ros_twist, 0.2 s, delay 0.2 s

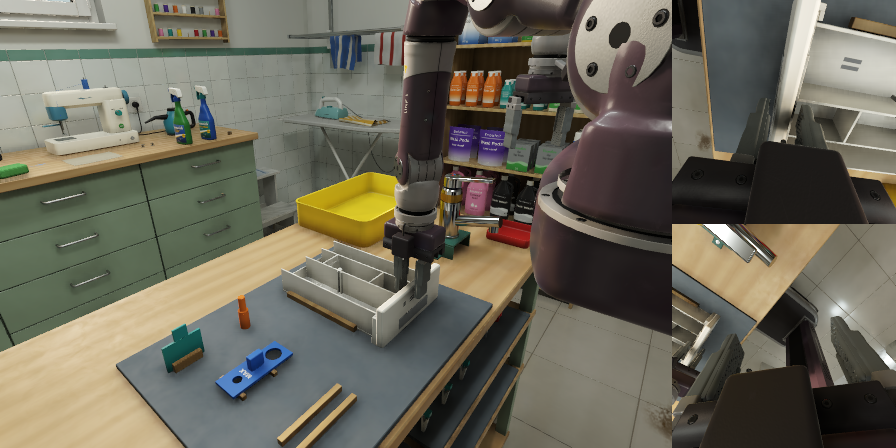R 267 -334 307, 1 0 -100, -65 -76 -1, 94. L 355 -29 85, 1 0 -100, 100 -1 1, 30. Base. Camera 59 506 473, 61 -69 -40, -76 -65 -3

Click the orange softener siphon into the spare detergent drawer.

right_twist: {linear: {x: 0.000, y: 0.000, z: 0.000}, angular: {x: 0.00, y: 0.00, z: 0.00}}
right_gripper: {position: 0.094}
left_twist: {linear: {x: 0.034, y: 0.030, z: 0.113}, angular: {x: 0.00, y: 0.00, z: 0.00}}
left_gripper: {position: 0.030}
cmd_vel: {linear: {x: 0.000, y: 0.000}, angular: {z: 0.00}}
